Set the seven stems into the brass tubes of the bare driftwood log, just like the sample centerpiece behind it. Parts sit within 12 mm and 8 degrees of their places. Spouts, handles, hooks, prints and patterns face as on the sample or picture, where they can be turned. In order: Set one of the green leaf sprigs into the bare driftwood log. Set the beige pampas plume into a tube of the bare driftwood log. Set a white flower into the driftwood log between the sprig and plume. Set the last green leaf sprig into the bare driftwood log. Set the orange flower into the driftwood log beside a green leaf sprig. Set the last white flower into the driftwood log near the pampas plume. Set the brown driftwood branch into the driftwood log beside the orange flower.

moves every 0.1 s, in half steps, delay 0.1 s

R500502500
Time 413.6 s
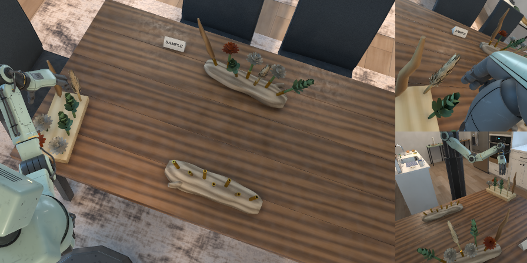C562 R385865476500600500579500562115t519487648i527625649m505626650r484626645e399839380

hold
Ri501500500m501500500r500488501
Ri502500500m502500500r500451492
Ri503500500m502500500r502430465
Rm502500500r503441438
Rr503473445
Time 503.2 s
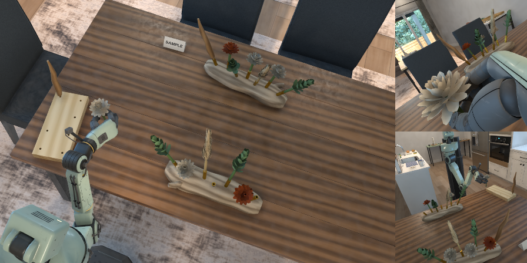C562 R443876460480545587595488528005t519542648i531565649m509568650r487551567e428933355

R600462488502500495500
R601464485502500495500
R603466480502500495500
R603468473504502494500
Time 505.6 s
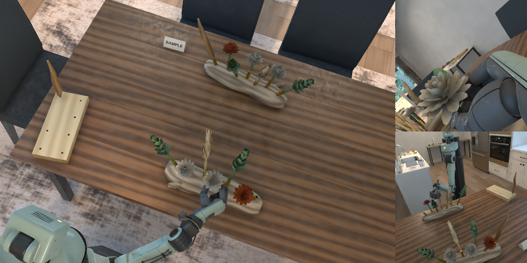C562 R552891396504512599599488498005t519542648i531565649m509568650r487551567e452940318

R504528503
R502514504
hold
R500504500
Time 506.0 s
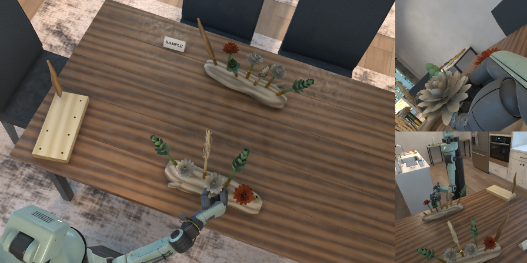C562 R554896396505511599599489497005t519542648i530565650m508568650r487551567e449940317

hold
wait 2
R499502503496500502500
R499504503494500501500
R499506503
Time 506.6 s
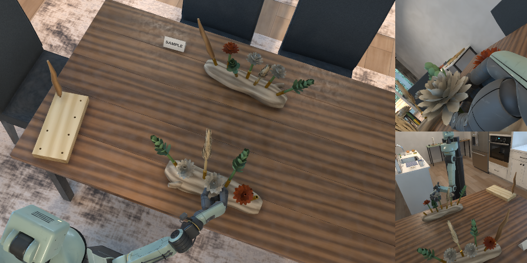C562 R554897397505513599599489497005t519542648i530565650m508568650r487551567e450940318

R499510503
R501512502
R501510502
R501508502
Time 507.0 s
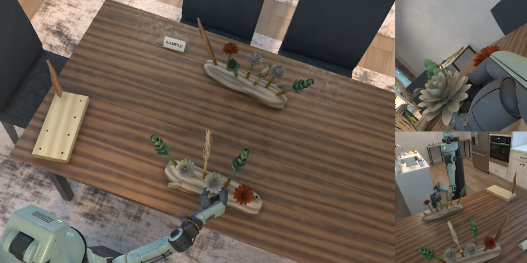C562 R554898397505514599599489497005t519542648i530565650m508568650r487551567e449940318

hold
hold
hold
R502514504
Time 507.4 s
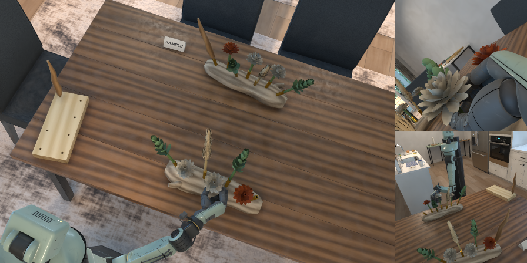C562 R554899397505514599599489497005t519542648i530565650m508568650r487551567e449941318

R503528507
R502532508502500499500
R501528506501500497500
R502520504503500496500
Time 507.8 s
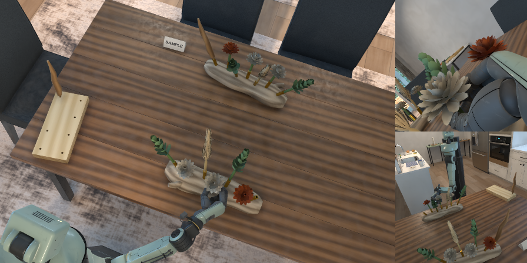C562 R554904399505513599599488497005t519542648i531565650m508568650r487551567e448941317

R501514502t500509497i500497499m499494497
Rt500503499i500499499m500498499
Rt500499500i500501500m500501500
hold
